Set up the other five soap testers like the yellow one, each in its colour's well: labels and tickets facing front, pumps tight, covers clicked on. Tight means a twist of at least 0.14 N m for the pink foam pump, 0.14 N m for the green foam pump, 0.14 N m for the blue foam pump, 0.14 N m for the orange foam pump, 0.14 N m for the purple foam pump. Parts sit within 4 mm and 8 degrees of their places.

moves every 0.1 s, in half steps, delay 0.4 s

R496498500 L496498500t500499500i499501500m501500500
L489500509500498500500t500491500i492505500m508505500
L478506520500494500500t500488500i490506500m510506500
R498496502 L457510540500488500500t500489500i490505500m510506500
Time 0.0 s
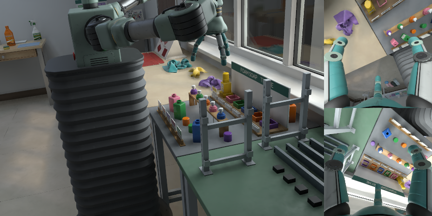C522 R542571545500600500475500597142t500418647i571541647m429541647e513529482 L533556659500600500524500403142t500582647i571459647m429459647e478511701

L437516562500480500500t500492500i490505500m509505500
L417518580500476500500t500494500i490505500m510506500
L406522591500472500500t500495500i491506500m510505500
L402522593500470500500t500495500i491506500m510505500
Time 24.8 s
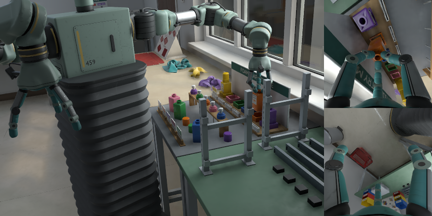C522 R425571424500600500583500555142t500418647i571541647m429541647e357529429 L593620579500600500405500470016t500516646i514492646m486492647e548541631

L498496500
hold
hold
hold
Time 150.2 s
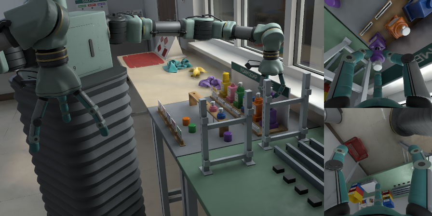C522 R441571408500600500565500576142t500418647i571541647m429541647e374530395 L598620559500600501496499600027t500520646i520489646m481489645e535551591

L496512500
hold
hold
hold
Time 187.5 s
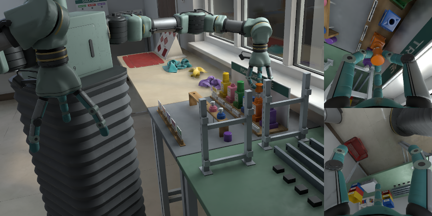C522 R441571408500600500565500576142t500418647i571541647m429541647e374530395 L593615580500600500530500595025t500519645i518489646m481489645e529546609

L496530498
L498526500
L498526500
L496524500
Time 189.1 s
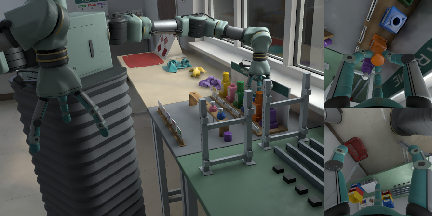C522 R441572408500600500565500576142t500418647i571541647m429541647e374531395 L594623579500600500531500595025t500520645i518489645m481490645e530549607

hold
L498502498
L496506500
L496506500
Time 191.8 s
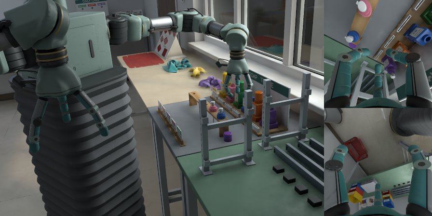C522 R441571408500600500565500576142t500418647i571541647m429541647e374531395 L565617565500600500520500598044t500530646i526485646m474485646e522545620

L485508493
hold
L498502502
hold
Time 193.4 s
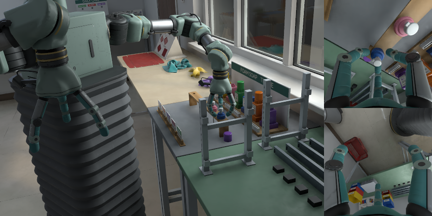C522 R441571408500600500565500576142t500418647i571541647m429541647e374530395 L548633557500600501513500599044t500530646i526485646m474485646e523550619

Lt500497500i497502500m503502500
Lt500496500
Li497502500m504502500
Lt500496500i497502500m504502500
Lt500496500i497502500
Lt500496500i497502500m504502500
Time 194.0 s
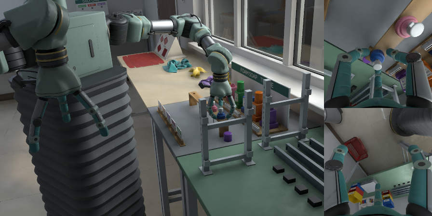C522 R441571408500600500565500576142t500418647i571541647m429541647e374530395 L548635557500600500513500599043t500530646i526485646m474485646e523550618

Lt500496500i496502500m504502500
Lt500498499i496502498m504502498
Lt500490495i486508493m514508493
Lt500482491i477513486m523513486
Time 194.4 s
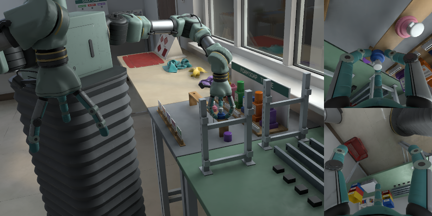C522 R441571408500600500565500576142t500418647i571541647m429541647e374530395 L548635557500600500513500599034t500525646i522487646m478488646e523550618

L498494500t500480490i475514485m525514485
L498474500
L498450500
L498428500
L496418500
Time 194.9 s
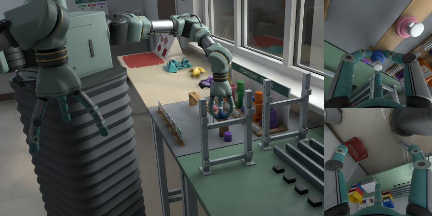C522 R441571408500600500565500576142t500418647i571541647m429541647e374530395 L548635557500600500513500599028t500522645i520489645m481489646e523550618

L496416500
L498420502
L509432511
L520444524
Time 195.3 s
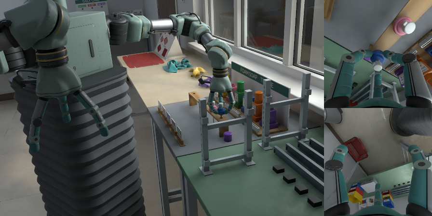C522 R441571408500600500565500576142t500418647i571541647m429541647e374530395 L548629557500600500513500599028t500521645i519489645m481489645e523548619

L540458547
L558470565
L573478580
L580484585
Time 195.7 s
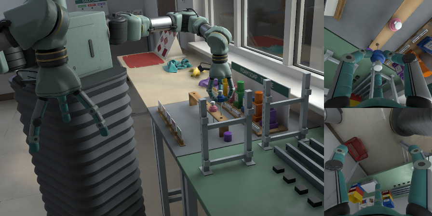C522 R441571408500600500565500576142t500418647i571541647m429541647e374530395 L549615558500600500513500599028t500521645i519489645m481489645e521545622

L582488589
L580490589
L580492589
L580492589
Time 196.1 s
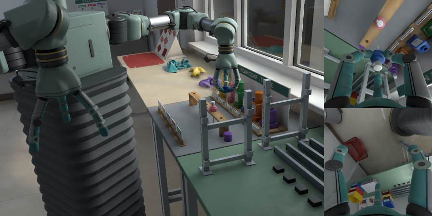C522 R441571408500600500565500576142t500418647i571541647m429541647e374530395 L557610567500600500513500599028t500521645i519489645m481489645e519543626

L578494586
L571494578m523515486
L556496561
L540496543
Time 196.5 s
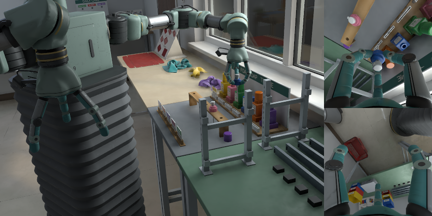C522 R441571408500600500565500576142t500418647i571541647m429541647e374530395 L574608585499600500513500599028t500521645i519489645m481489645e518542627

L520498522
L507498509
hold
L496500500
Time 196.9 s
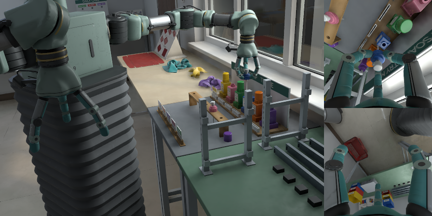C522 R441571408500600500565500576142t500418647i571541647m429541647e374530395 L585608597499600500513500599028t500522645i519489645m481489645e520543624

hold
hold
hold
hold
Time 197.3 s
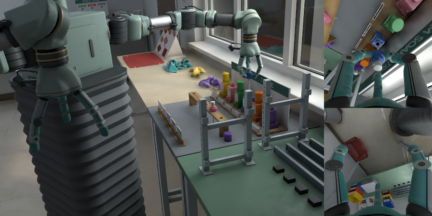C522 R441571408500600500565500576142t500418647i571541647m429541647e374530395 L588608600500600500513500599028t500522645i519489645m481489645e521543622

L498512500500500498500
L496528500498502496500
L496552500e506508495
L496564500
L498570500
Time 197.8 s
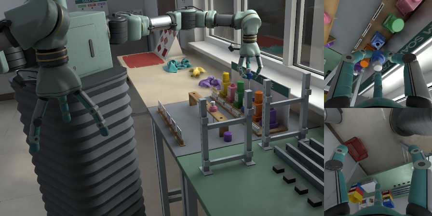C522 R441571408500600500565500576142t500418647i571541647m429541647e374530395 L588609600500600500513500599028t500522645i519489645m481489645e521543622

L498568500
L498554498
L498538498
L496524500
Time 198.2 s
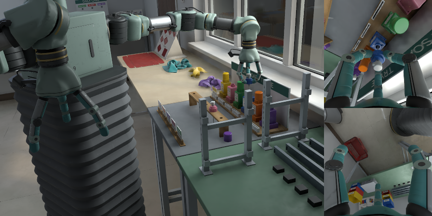C522 R441571408500600500565500576142t500418647i571541647m429541647e374530395 L588616600501600499514500599028t500522645i519489645m481489645e521545622

L496518500
L496510500
hold
hold
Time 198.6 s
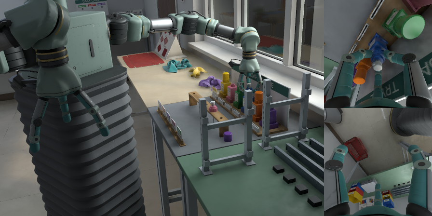C522 R441571408500600500565500576142t500418647i571541647m429541647e374530395 L588627600501600499514500599028t500522645i519489645m481489645e522548620

hold
L492500499503538494500
L486498497507578487500
L484498497509612489500i477514487m525513485
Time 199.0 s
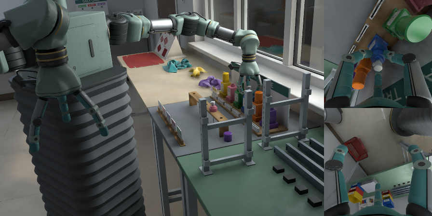C522 R441571408500600500565500576142t500418647i571541647m429541647e374530395 L588630600501600499514500599028t500522645i519489645m481489645e522549620

L488498499508624495500
L494500499510630499500
L496500500510632501500
L496500500510632501500
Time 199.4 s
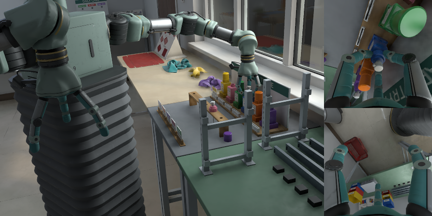C522 R441571408500600500565500576142t500418647i571541647m429541647e374530395 L587630600506600501540497592027t500522645i518489645m480490645e521548622

L496500500510630503500
L496500500508630503500
L496500500508630503500
L496500500508632501500
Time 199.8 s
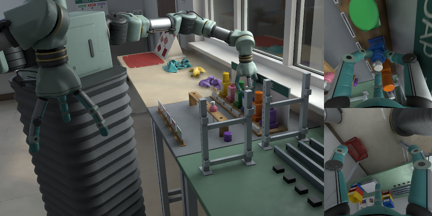C522 R441571408500600500565500576142t500418647i571541647m429541647e374530395 L587630600507600501592493539027t500522645i519489645m481490645e520547623

L496500500510632501500
L496500500510632501500
L496500500510630501500e507498493
L496500500508630501500
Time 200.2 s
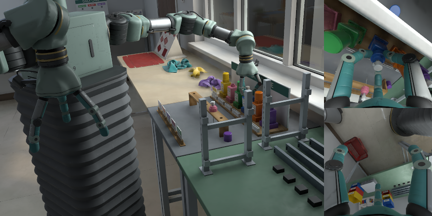C522 R441571408500600500565500576142t500418647i571541647m429541647e374530395 L587630600507600501593494463027t500522645i519489645m481489645e520547623

L496500500508630503500
L496500500508632503500
L496500500510632503500
L496500500510632501500
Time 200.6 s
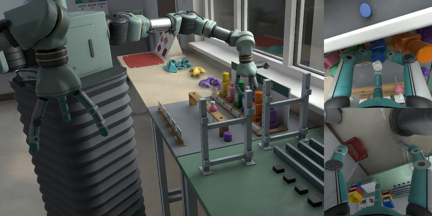C522 R441571408500600500565500576142t500418647i571541647m429541647e374530395 L587630599507600501531499405027t500522645i519489645m481489645e520547623

L498500500508626503500
L502502502503606508500
L508502503499578512500
L506502501499546512500
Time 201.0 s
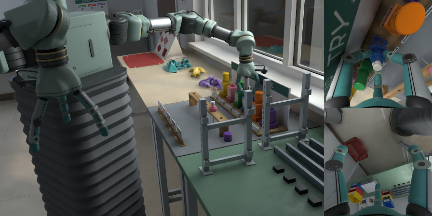C522 R441571408500600500565500576142t500418647i571541647m429541647e374530395 L587630600507600501464504407027t500521645i519489645m481489645e520547623

hold
L498500500
hold
hold
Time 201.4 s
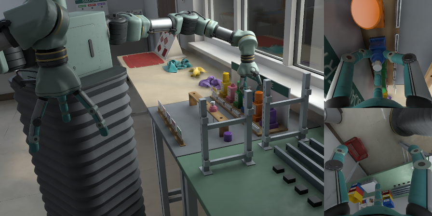C522 R441571408500600500565500576142t500418647i571541647m429541647e374530395 L588630600503600500418502442027t500521645i519489645m481489645e522548621

L498498502t500486494i482511491m518511490
L498492502t500495498i493504497m507504497
L498464502t500501500i501500500m499500500
L496434500500498500500t500502500i502499500m498499500
L488412499500484500500t500503500i502498500m498498500
L480416496500462500500i502499500m498499500
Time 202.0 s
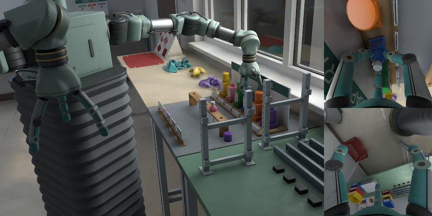C522 R441571408500600500565500576142t500418647i571541647m429541647e374530395 L588630600501600500415500447028t500522645i520489645m481489645e523548619

L471444494500430500500t500502500i502499500m498499500
L473476492500402500500t500502500i502498500m497499500
L480496496500380500500t500503501i502498501m497498501
L490502497500368500500
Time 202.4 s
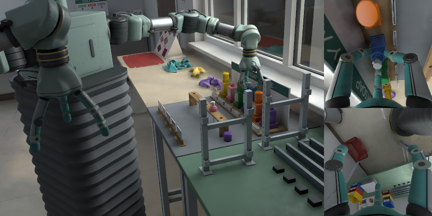C522 R441571408500600500565500576142t500418647i571541647m429541647e374530395 L588622600500600500417500445033t500525646i522488646m479488646e522545621

L496498500498362500500
L496496500498360500500t500501500i501500500e504496496
L496494500498360500500
L496494500500360500500
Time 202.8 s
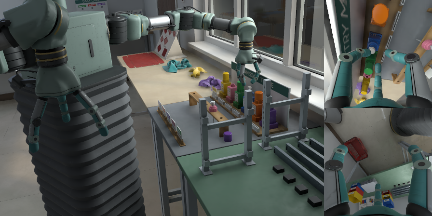C522 R441571408500600500565500576142t500418647i571541647m429541647e374530395 L584616599501600500463500407040t500528646i524486646m475486646e519544625

L496496500500362500500
L498496500500362500500
L498496500500362500500
L498496500500360500500
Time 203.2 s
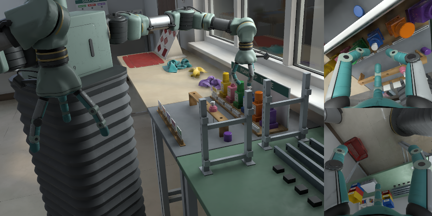C522 R441571408500600500565500576142t500418647i571541647m429541647e374530395 L584616599500600500535499406042t500529646i525485647m475485647e519543625

L496496498500360500500
L496496498500360500500
L496494498500362498500
L496494500500362500500
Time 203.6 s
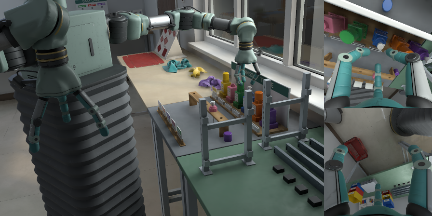C522 R441571408500600500565500576142t500418647i571541647m429541647e374530395 L584616599500600500593500462042t500529646i525485647m475485647e519543625

L496494500500362500500
L498496500498360500500
L498496500500360500500
L498496500500360498500
